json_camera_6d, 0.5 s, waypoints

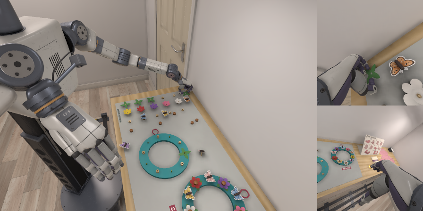R -139 108 403, 0 73 68, 87 34 -37, 96, tips 15 -12 123, 21 106 124, 4 106 125, -13 107 122, -28 104 102. L 189 -87 1259, 0 73 68, -95 21 -22, 17, tips 17 -24 106, 17 -69 107, 6 -43 75, -10 -40 66, -21 -39 60. Base. Camera 800, 0 -73 -68
{"right": {"position": [-0.139, 0.108, 0.403], "rotation": [0.501, -0.588, 0.635, 0.865, 0.341, -0.367], "gripper": 0.096, "thumb": [0.015, -0.012, 0.123], "index": [0.021, 0.106, 0.124], "middle": [0.004, 0.106, 0.125], "ring": [-0.013, 0.107, 0.122], "little": [-0.028, 0.104, 0.102]}, "left": {"position": [0.189, -0.087, 1.259], "rotation": [0.306, 0.646, -0.699, -0.952, 0.208, -0.224], "gripper": 0.017, "thumb": [0.017, -0.024, 0.106], "index": [0.017, -0.069, 0.107], "middle": [0.006, -0.043, 0.075], "ring": [-0.010, -0.040, 0.066], "little": [-0.021, -0.039, 0.060]}, "base": [0.000, 0.000, 0.000]}

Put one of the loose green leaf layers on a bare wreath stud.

{"right": {"position": [-0.138, 0.109, 0.403], "rotation": [0.501, -0.588, 0.635, 0.865, 0.342, -0.366], "gripper": 0.096, "thumb": [0.015, -0.012, 0.123], "index": [0.021, 0.106, 0.124], "middle": [0.004, 0.106, 0.125], "ring": [-0.013, 0.107, 0.122], "little": [-0.028, 0.104, 0.102]}, "left": {"position": [0.189, -0.084, 1.260], "rotation": [0.291, 0.648, -0.703, -0.957, 0.204, -0.207], "gripper": 0.015, "thumb": [0.017, -0.026, 0.106], "index": [0.017, -0.069, 0.108], "middle": [0.006, -0.043, 0.074], "ring": [-0.010, -0.040, 0.067], "little": [-0.021, -0.039, 0.059]}, "base": [0.000, 0.000, 0.000]}
